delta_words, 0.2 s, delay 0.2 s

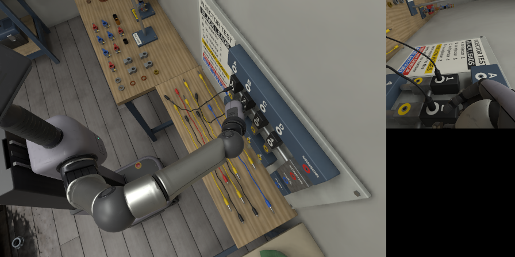R 97 655 322, 47 82 32, -21 -25 94, 9, tips 13 24 105, 13 54 105, 6 37 58, -8 34 52. Base. Camera 1819, -8 92 38, 100 8 0

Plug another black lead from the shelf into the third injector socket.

R right 6 up 9 near 35 tipnear 13 cw 15 tipleft 2 close 1t500500500i500500500m499500504r500499503 B500500500
